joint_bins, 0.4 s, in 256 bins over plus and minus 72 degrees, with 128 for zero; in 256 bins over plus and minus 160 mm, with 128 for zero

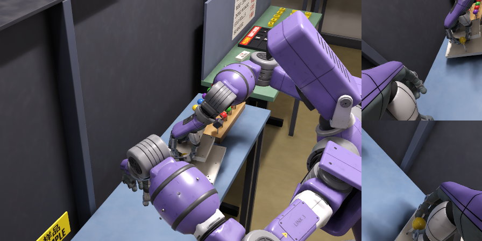R joints 130 18 -84 106 66 -82 70, 505 78 131, -7 1 -100, 94 34 -6, 19, tips 15 30 124, 24 64 125, 6 63 125, -10 43 56. L joints 142 81 -83 98 109 -79 -20, 489 360 216, 0 0 -100, -77 64 0, 42, tips 15 -18 124, 24 -75 126, 6 -75 126, -10 -41 66. Torso joints 301. Camera 50 1063 980, 36 -75 -55, -90 -44 2

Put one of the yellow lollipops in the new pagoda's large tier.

128 128 128 127 129 128 127 10 128 128 128 128 128 128 128 128 128 128 128 128 128 128 128 128 128 128 128 112 128 128 128 128 128 128 128 128 128 128 128 128 128
